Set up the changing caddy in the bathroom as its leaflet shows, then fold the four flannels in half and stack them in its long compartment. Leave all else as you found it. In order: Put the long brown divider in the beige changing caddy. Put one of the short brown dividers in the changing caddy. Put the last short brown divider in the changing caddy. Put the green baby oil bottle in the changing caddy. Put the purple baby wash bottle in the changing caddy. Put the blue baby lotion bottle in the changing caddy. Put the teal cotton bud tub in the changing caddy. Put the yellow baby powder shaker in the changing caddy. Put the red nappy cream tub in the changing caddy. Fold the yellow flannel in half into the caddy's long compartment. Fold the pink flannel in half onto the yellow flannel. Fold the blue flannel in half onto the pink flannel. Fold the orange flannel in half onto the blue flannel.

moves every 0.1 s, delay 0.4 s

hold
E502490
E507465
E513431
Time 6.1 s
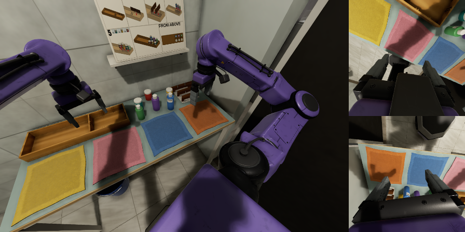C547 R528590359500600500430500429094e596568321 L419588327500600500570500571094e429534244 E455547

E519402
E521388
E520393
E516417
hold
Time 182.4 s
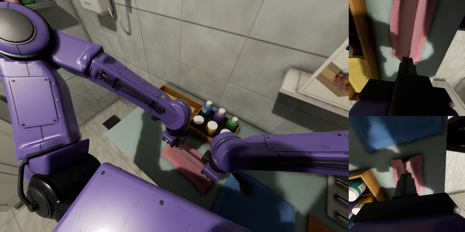C554 R532623275500600500433500425005e605533251 L500623303500600500434500425005e428526311 E522554

R500472506e499492490 L501471508
R500479505e499494493 L501479506
R501488503e499497496 L501488503
Re499499498
hold
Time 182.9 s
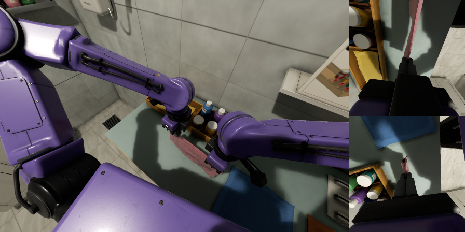C554 R532608278499600501432500427005e605528244 L501607307500600500432500427005e423524307 E522554

hold
hold
hold
hold
hold
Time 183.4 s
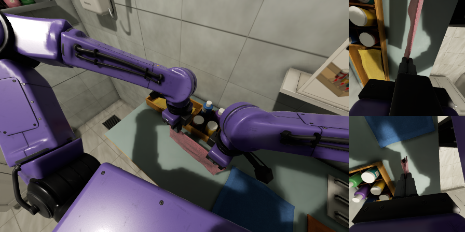C554 R532604279500600500432500427005e605527243 L502604308500600500432500427005e422523306 E522554

hold
hold
hold
B500500504
B500500518
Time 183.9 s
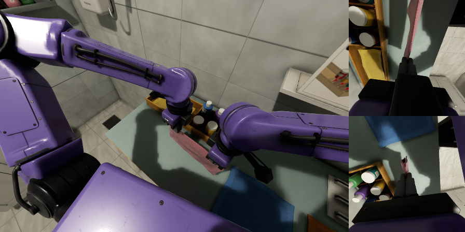C554 R532604279500600500432500427005e605527243 L502604308500600500432500427005e422523306 E522554

L499500500 B500500536
B500500548
L497500501 B500500549
B500500540
B500500521
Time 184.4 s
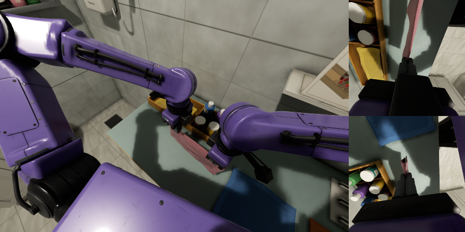C554 R532604279499600501432500427005e605527243 L501604308499600500432500427005e421523306 E522554

L502500499
R502500499500500500500
hold
hold
hold
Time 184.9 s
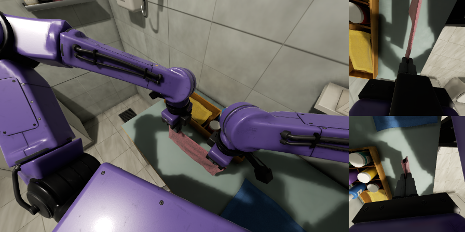C554 R532604279500600500432500427005e605527243 L501604308500600500431500427005e422523306 E522554

hold
hold
hold
hold
hold
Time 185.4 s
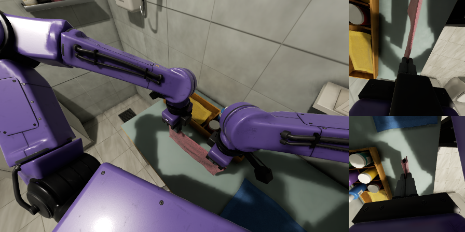C554 R532604279500600500432500427005e605527243 L501604308500600500432500427005e422523306 E522554

hold
hold
hold
R497499507 L498499507
R494498515501500499500 L495498516501500499500
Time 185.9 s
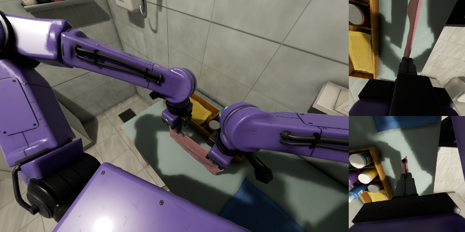C554 R532604279500600500432500427005e605527243 L501604308500600500432500427005e422523306 E522554

R490498526501501499500 L491498528501501499500
R487497534502501498500 L487497536502501498500
R485497539502502498500 L486497540502501498500
R485496540e477501524 L486496541503501498500
R485496539502501498500e477503524 L487496541502501499500
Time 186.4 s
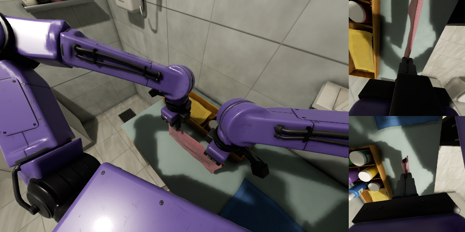C554 R530604284501600501431501427005e602526246 L500604313500600501431501428005e419525307 E522554

R486496539502501498500e477504523 L487496541503502499500
R486496539503501498500e475503521 L487496541502502498500
R486497539503502498500e475504519 L488496540503501498500
R489497539503502498500e476505518 L491496541503501498500
R494497540503501497500e478507517 L495497541503501498500
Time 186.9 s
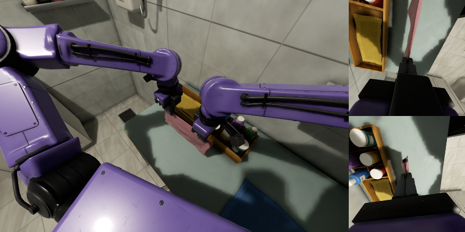C554 R523602302504600503430505429005e590526257 L493602332503600503430505429005e412531308 E522554

R500497540504501497500 L501497541504501497500
R505497540504501496500 L506497541505501496500
R511497539505501496500 L511497539505501495500e511508511
R516497538505500495500 L515498537505500495500e514508513
R520498536505500495500 L520498535505500495500
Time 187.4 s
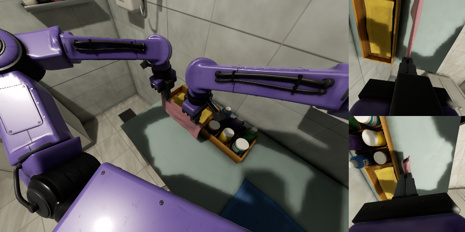C554 R519601320508599507428510431005e580529266 L490601351507600507428510431005e412535311 E522554

R523499534505500495500e497508507 L524498534505500495500
R526499532506500495500e500509506 L526499532506500495500
R527498530506500495500e501508505 L527498530506500494500
R528498529505500495500e500507505 L527498529506500494500
R528498529505500494500e500508506 L527498529505500494500
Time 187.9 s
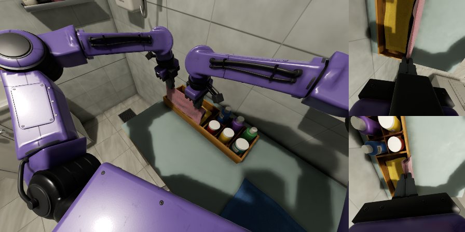C554 R526600338515598513429520432005e575533270 L497600369514598513429519433005e419538316 E522554

R527499529505500494500 L527499528505500495500
R527499529505500495500 L527499528505500495500
R526499528505500495500 L526499527506500495500
R526499527505500495500 L525499526505500495500
R525500525505500495500 L525499525505500495500
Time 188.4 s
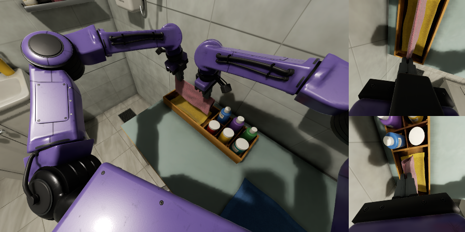C554 R538600352522595521431530434005e575537273 L509600383522595520431530434005e430541321 E522554

R524501525505500495500e498512507 L524500525505500495500
R523504524504500495500 L523503524505500495500
R521506522504500496500 L521506522504500495500
R517511517503500497500 L517511517503500496500
R511516511503500498500 L511516511
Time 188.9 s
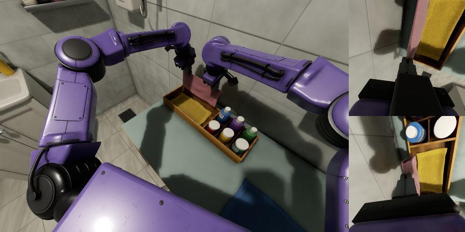C554 R549600364529592527433539437005e574541276 L520600395528592527433539437005e442545325 E522554

R506520506 L506520505502499499500
R502521502 L502521502
R500518500 L501518500
R500513499 L500513499e497508503
R500508499 L500507499e497506502
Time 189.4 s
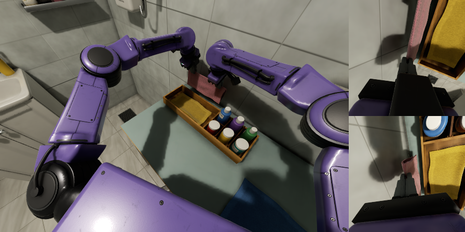C554 R556605371532589531435545439005e573547278 L527606402532590531435545439005e449550327 E522554

Le498504501
hold
R500499500
hold
hold
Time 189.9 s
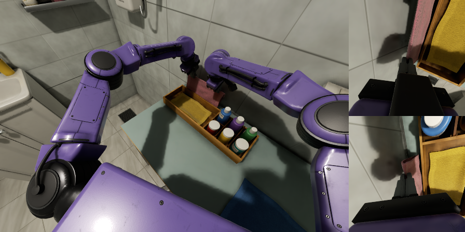C554 R556611371533589531435545439005e573548279 L527611402532589531435545439005e449553328 E522554

hold
hold
hold
L500500500
hold
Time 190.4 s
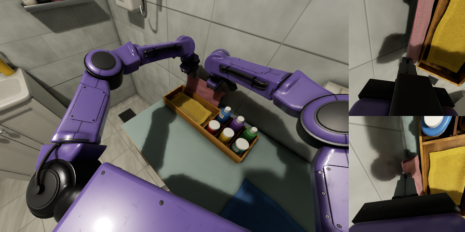C554 R556611372532589531435545439005e573548279 L527611402532589531435545439005e449553328 E522554

hold
hold
hold
hold
hold
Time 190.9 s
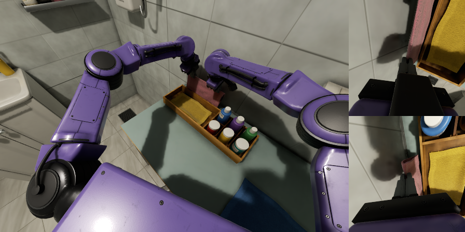C554 R556611372532589531435545439005e573548279 L527611402532589531435545439005e449553328 E522554

hold
hold
hold
hold
hold
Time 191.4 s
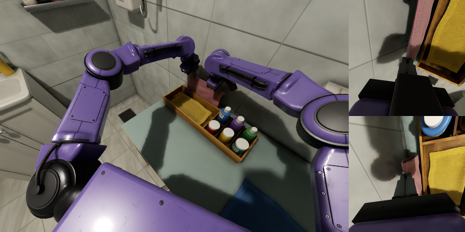C554 R556611372532589531435545439005e573548279 L527611402532589531435545439005e449553328 E522554

hold
hold
hold
hold
hold
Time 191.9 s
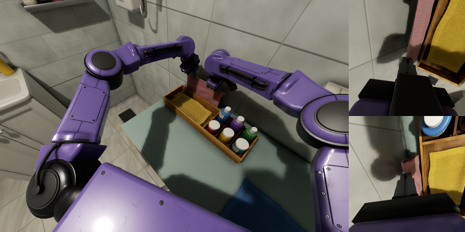C554 R556611372532589531435545439005e573548279 L527611402532589531435545439005e449553328 E522554

hold
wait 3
R497501496 L497501497500501500500
R493504493499501501500 L493503493499501501500
R488506488498501502500e503500500 L487506488498500502500
R484508484497500503500 L483508484497500503500
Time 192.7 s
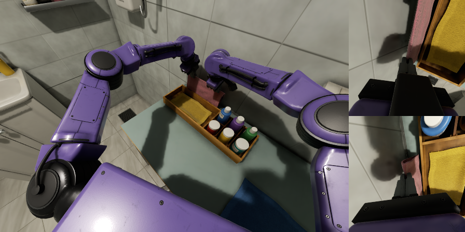C554 R556611372532589531435545439005e573548279 L527611402532589531435545439005e449553328 E522554

R482509482496500503500 L481509483496500504500
R481509482496500504500 L481510482496500504500
R481510483496500504500 L481510483496500504500
R482511483496500504500 L482511483496500504500
R483513484496500504500 L483513484496500504500
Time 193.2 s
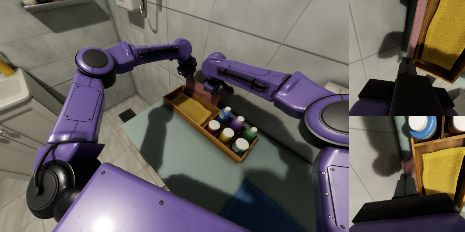C554 R550614366530591528433541438005e574548278 L521614397530591528433541437005e442551327 E522554

R485515485496500504500 L484515485496500504500
R486517486496500505500 L486517486496500505500
R487518487496500505500e504509503 L487518487496500505500
R488518488495500505500 L488518488496500505500
R488518488495500505500 L488518489495500505500
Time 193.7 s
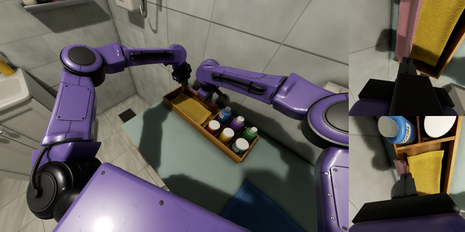C554 R542620359524594522431533435005e574547278 L513620389524594523431533435005e436549326 E522554

R488517489496500505500 L488518489495500505500
R489517490496500504500 L489517490496500504500
R491517491496500504500 L490517491496500505500
R492517492495500505500 L491517492495500505500
R493517493495500505500 L493517493495500505500e503509503
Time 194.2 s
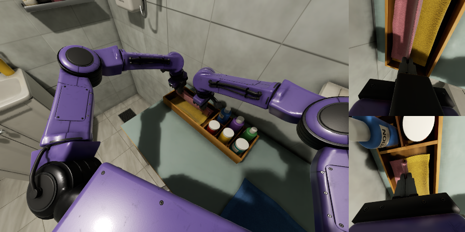C554 R536628353516597516429523433005e575551279 L507628384517597516429523433005e434550326 E522554

R494516493496500505500 L493516494496500505500
R493514493496500504500 L493514494496500504500
R493512493496500504500 L493511493496500504500
R492509493496500504500 L493509492496500504500
R493507493497500504500 L493507493497500504500
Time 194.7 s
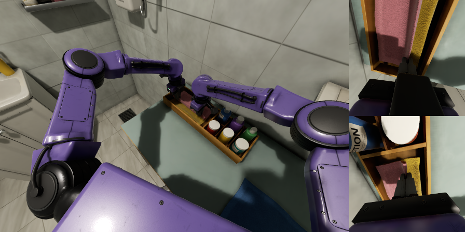C554 R532636349509599509428513432005e575555281 L503636380510599509428513432005e435553327 E522554

R494505494497500503500 L494505494497500504500
R496504495498500503500e503506501 L495504495
R497502497e503506501
R499501498499500501500 L498501499499500501500
hold
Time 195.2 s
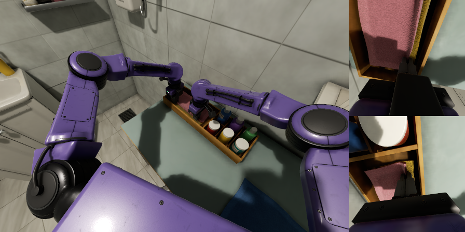C554 R529640346504600504427505432005e576558281 L500640377504600504427505432005e436554328 E522554

hold
R500500500
R500500500500500500510 L500501500500500500510
R500500500500500500505 L500500500500500500505
R501500500499500500508 L500500500499500501505
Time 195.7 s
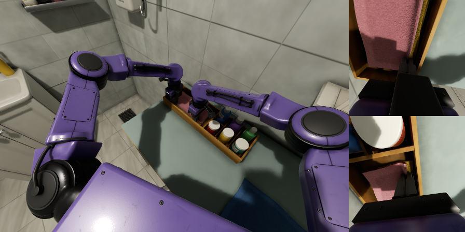C554 R528641345502600502427503432005e576560281 L499641376502600502427503431005e436554328 E522554

R501499501499500501500 L501499501
hold
hold
hold
hold
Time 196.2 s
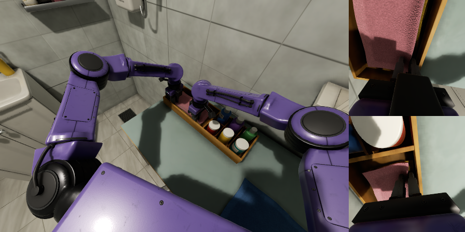C554 R529641345502600501427502432020e576560281 L499641377502600501427502431020e437554328 E522554

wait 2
R500497500 L500496500
R500493500 L500492500
R500487500499500501500 L500487500499500501500
R500483499 L500484499
R500482495 L500482495
R499482489499501501503 L500482490500501501503
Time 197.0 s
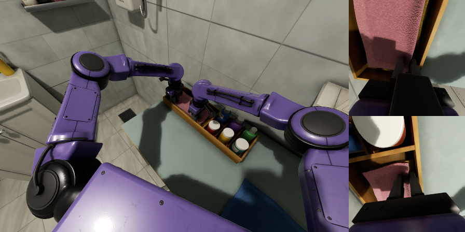C554 R529640346501600501427502432020e576559281 L500640377502600501427502431020e437554328 E522554

R497484481499502501500 L500484483500503501500
R496487475500504500500e512483491 L501487477499504500500
R496489469500504500500e515483489 L501489473499504500500
R495490467500505500505 L501491471499504500505
R495491464499505500500 L501491469500505500500e487491494
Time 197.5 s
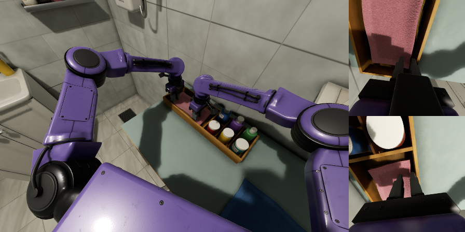C554 R529633343500600500427500432023e579554279 L500633374500600501427501432023e436549326 E522554

R495492462499505500503 L501491467500505500503e487491494
R495492460499505500500 L501491465500506500500e488491493
R495492459500505500503 L501492463500506500503e490490493
R494492457500506500500 L501492462499506501500e491489492
R494491456499506500504 L501492461499506500504e491489492
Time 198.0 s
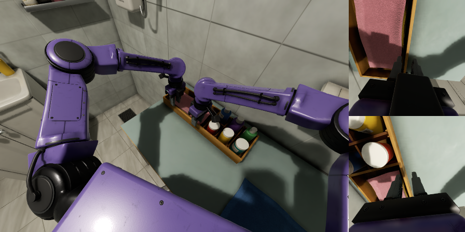C554 R526628328500600500422500438031e585545274 L500628361500600500422500437031e430544323 E522554

R494491455499506500500 L501492460499506500500e492490492
R493491455499506500503 L501491460500506500503e493490492
R493492455499506500500 L501491460500506500500e495491493
R494492455499506500503 L501491460499506500503e496490493
R494492455499506500500 L501492460499506500500e497490493
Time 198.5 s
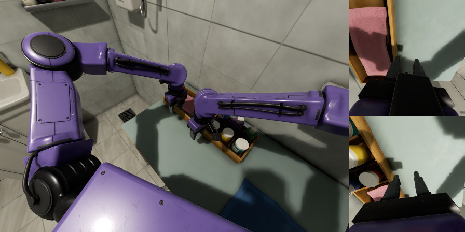C554 R524624309500600501416500445038e589535266 L501624344500600500416500445038e425539319 E522554

R494492456500506500500 L501492461499506500500e499491493
R495493463500505500500 L501493467500505501500e500492494
R496494472499504500500 L501494476500503501500
R498497485 L501497487500502500500
L500499495499501500503
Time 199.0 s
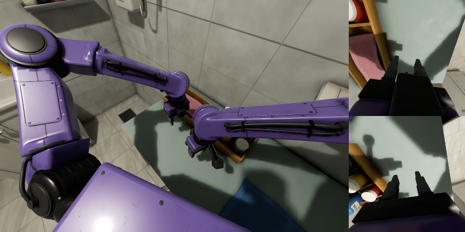C554 R521620288500600500411500454044e590526258 L501620325500600500411501454044e423534316 E522554

hold
hold
hold
hold
hold
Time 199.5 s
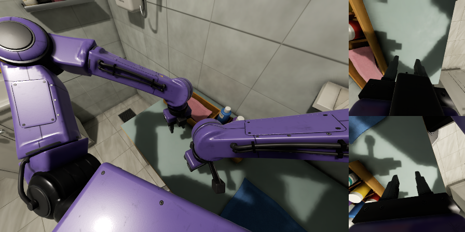C554 R520618278500600500409500458044e589523254 L502618317500600500409500458047e423532315 E522554

hold
B500500498
B500500493
B500500484
B500500475
L502500499 B500500467
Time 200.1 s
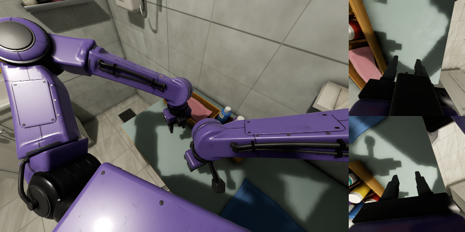C554 R520618278500600500409500458044e589523254 L502618317500600500409500458047e424532315 E522554

B500500459
B500500452
R501499499 B500500446
B500500440
B500500434
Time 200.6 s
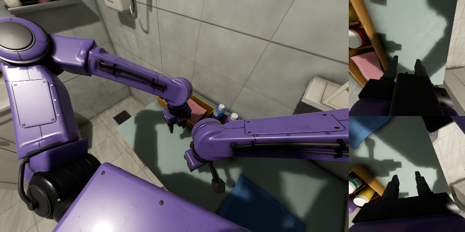C554 R520618278500600500409500458044e590523253 L502618317500600500409500458047e426532316 E522554

L501500500 B500500429
B500500425
B500500422
B500500420
B500500418
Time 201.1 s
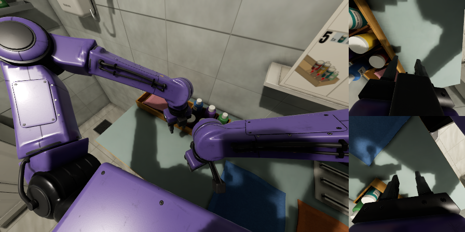C554 R520618278500600500409500458044e591523252 L502618317500600500409500458047e427532317 E522554

B500500417
B500500416
B500500417
B500500419
B500500422
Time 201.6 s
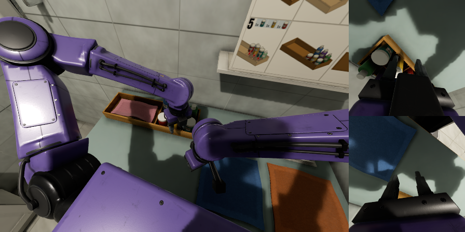C554 R520618278500600500409500458044e591523251 L502618317500600500409500458047e427532317 E522554

B500500426
B500500430
B500500435
B500500440
B500500447
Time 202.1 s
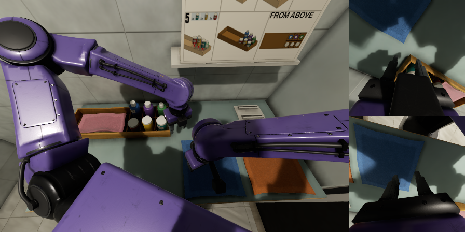C554 R520618278500600500409500458044e590523252 L502618317500600500409500458047e427532317 E522554

L499500500 B500500454
B500500461
R499500500 B500500468
B500500476
L499500500 B500500485
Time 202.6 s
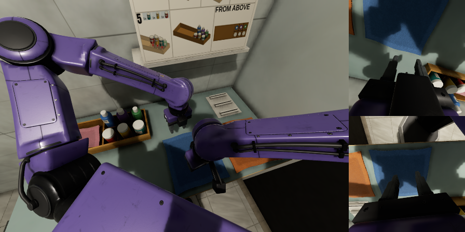C554 R520618278500600500409500458044e590523253 L502618317500600500409500458047e425532316 E522554

R499500500 B500500493
hold
hold
hold
hold
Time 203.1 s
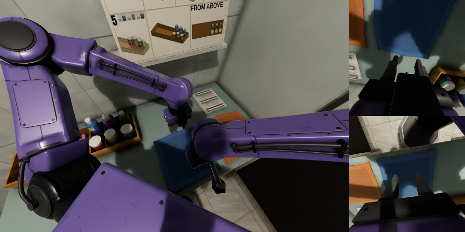C554 R520618278500600500409500458044e589523254 L502618317500600500409500458047e424532315 E522554

R500507500 L501507500
R500516501500501500500 L501516501500501500500
R501528501 L502527502
R501534502500501500500e491511517 L503534503500501500500
R501536501500501500500e491512518 L503536502500501500500
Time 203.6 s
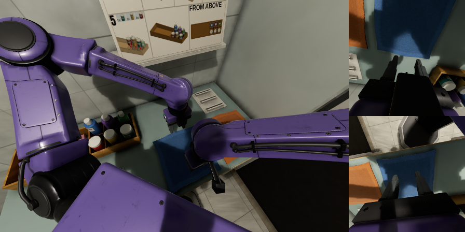C554 R520619278500600500409500457044e589523255 L502619317500600500409500458047e424533315 E522554

R501534501e490512517 L502534501
R501530500501501500500e490510515 L501530500
R500526500 L500526500
R500522499 L500522500
R500519500 L500519500
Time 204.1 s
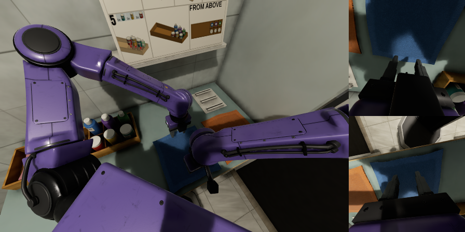C554 R520633279500600499409500459044e584527262 L503633318499600500409499459047e430538320 E522554

R500515500 L500516500
R500512500 L500512499e502509505
R500509500 L500509500e500507504
R500507500 L500507500
R500505500 L500505500
